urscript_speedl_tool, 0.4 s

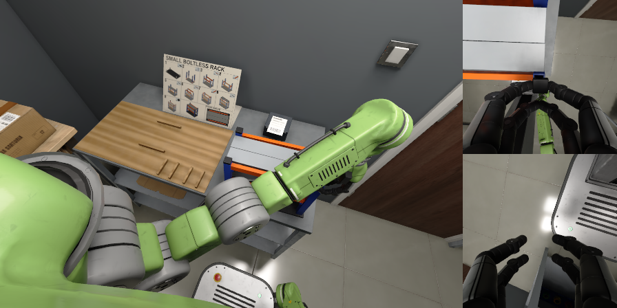R 249 1110 -28, 19 98 -8, -98 19 2, 40, tips 18 -28 147, 18 28 147, -18 28 147, -18 -28 147. L 271 521 255, -1 100 0, 96 1 -30, 18, tips 18 18 146, 18 -17 146, -18 -5 146, -18 4 146. Base. Head 20 55. Camera 1625, 0 82 57, 100 0 0

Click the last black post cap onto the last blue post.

speedl(in_tool([0.000, 0.000, 0.000, 0.00, 0.00, 0.00]), a=5) # right
rq_move(175) # right
set_thumb([0.000, 0.000, 0.000]) # right
set_index([0.000, 0.000, 0.000]) # right
set_middle([0.000, 0.000, 0.000]) # right
set_ring([0.000, 0.000, 0.000]) # right
speedl(in_tool([-0.001, 0.000, 0.024, 0.00, 0.00, 0.00]), a=5) # left
rq_move(248) # left
set_thumb([0.000, 0.000, 0.000]) # left
set_index([0.000, 0.000, 0.000]) # left
set_middle([0.000, 0.000, 0.000]) # left
set_ring([0.000, 0.000, 0.000]) # left
set_base([0.000, 0.000, 0.000])
set_head([0.00, 0.00])
